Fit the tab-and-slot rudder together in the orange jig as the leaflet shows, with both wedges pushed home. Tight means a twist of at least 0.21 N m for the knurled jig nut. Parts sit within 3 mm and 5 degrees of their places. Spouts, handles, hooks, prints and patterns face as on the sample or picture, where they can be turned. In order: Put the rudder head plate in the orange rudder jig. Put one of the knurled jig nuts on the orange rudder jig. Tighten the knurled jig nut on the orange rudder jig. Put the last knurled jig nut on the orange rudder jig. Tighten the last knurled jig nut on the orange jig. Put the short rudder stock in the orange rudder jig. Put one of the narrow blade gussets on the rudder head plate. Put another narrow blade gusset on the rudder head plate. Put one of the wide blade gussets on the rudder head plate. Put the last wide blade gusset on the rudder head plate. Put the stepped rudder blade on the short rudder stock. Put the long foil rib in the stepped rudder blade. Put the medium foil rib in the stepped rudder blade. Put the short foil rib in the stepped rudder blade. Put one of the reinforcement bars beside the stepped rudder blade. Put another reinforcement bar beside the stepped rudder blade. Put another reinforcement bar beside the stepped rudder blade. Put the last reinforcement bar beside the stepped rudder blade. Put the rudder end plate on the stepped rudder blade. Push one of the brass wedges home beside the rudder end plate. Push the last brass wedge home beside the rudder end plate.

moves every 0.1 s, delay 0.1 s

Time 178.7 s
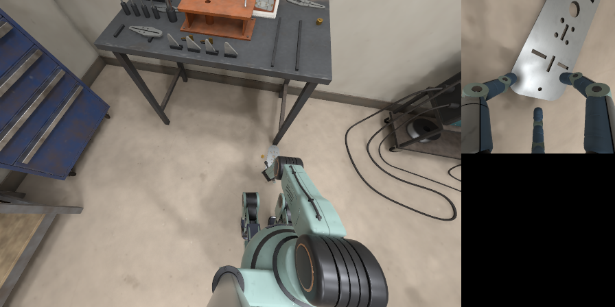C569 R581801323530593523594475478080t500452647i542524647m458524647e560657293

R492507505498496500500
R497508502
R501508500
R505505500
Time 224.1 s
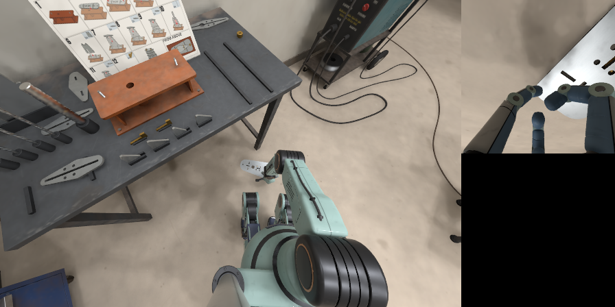C569 R575798311521598502523493597010t500500647i517509608m484510608e560651298

R494488503498484497500
R494493503498483496500
R494494504498483497500
R493494503498483497500
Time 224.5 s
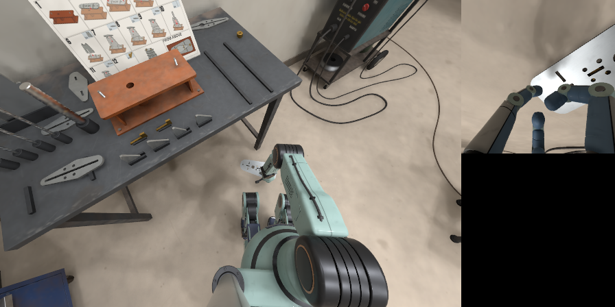C569 R572793312524597505499495600010t500500647i517509608m484510608e557645302

R493495503498483497500
R494495503499483497500
R494494504499483497500
R494494504498484497500
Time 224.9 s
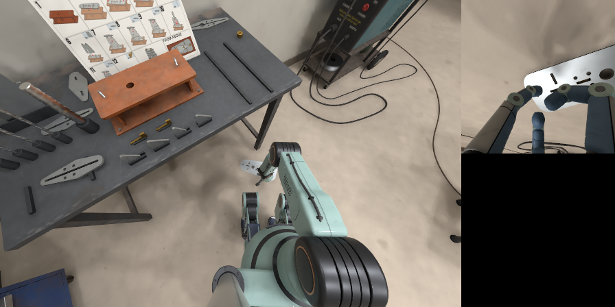C569 R569790314527596510473498596010t500500647i517509608m484510608e554643303

R494495503498484497500
R495496503499487498500
R496497502499491498500
R498498501499495499500
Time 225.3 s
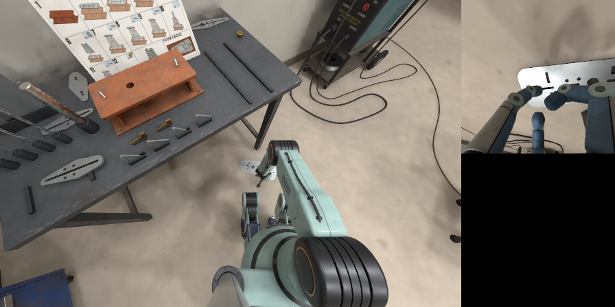C569 R567788315528595513454501589010t500500647i517509608m484510608e552641304

hold
hold
R500500500
B501502498
B504507492
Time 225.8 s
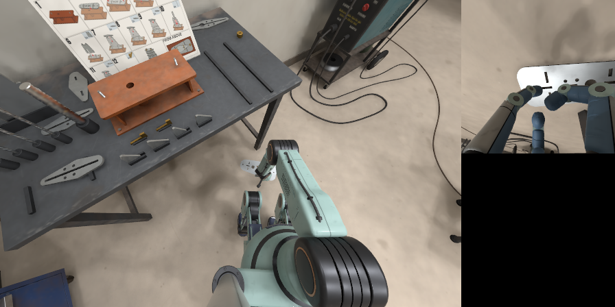C569 R567788315528595513451502587010t500500647i517509608m484510608e551641305

B508513485
B513520477
B516525471
B519529466
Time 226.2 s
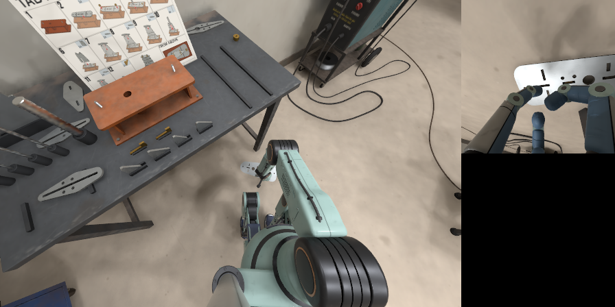C569 R567788316528595513451502587010t500500647i517509608m484510608e551641304

B521532463
B522534461
B522533461
B521532462
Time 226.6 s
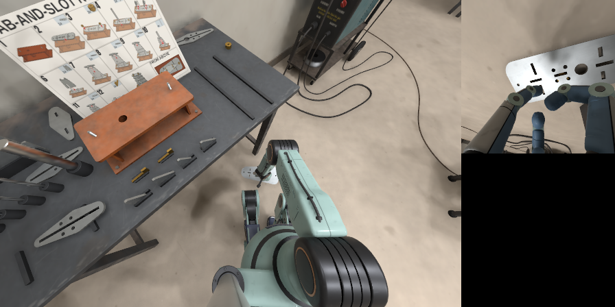C569 R567788316528595513451502587010t500500647i517509608m484510608e552641303

B519529466
B516526470
B513521476
B509515483
